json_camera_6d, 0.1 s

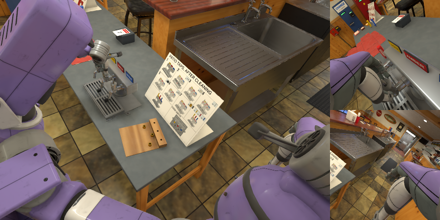R 246 84 410, 2 51 86, 70 -62 35, 96, tips 15 -12 123, 21 106 124, 4 106 125, -12 107 122. L -316 -199 1036, -6 64 76, 44 70 -56, 34, tips 15 -22 124, 24 -71 125, 6 -71 125, -10 -40 66. Base. Camera 857, 10 -66 -75
{"right": {"position": [0.246, 0.084, 0.410], "rotation": [-0.712, -0.596, 0.371, 0.702, -0.620, 0.351], "gripper": 0.096, "thumb": [0.015, -0.012, 0.123], "index": [0.021, 0.106, 0.124], "middle": [0.004, 0.106, 0.125], "ring": [-0.012, 0.107, 0.122]}, "left": {"position": [-0.316, -0.199, 1.036], "rotation": [0.894, -0.308, 0.324, 0.444, 0.702, -0.557], "gripper": 0.034, "thumb": [0.015, -0.022, 0.124], "index": [0.024, -0.071, 0.125], "middle": [0.006, -0.071, 0.125], "ring": [-0.010, -0.040, 0.066]}, "base": [0.000, 0.000, 0.000]}

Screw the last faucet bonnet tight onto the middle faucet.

{"right": {"position": [0.246, 0.084, 0.410], "rotation": [-0.714, -0.594, 0.370, 0.700, -0.621, 0.354], "gripper": 0.096, "thumb": [0.015, -0.012, 0.123], "index": [0.021, 0.106, 0.124], "middle": [0.004, 0.106, 0.125], "ring": [-0.012, 0.107, 0.122]}, "left": {"position": [-0.317, -0.198, 1.036], "rotation": [0.557, -0.608, 0.565, 0.826, 0.478, -0.299], "gripper": 0.033, "thumb": [0.015, -0.022, 0.124], "index": [0.024, -0.071, 0.125], "middle": [0.006, -0.071, 0.125], "ring": [-0.010, -0.040, 0.066]}, "base": [0.000, 0.000, 0.000]}
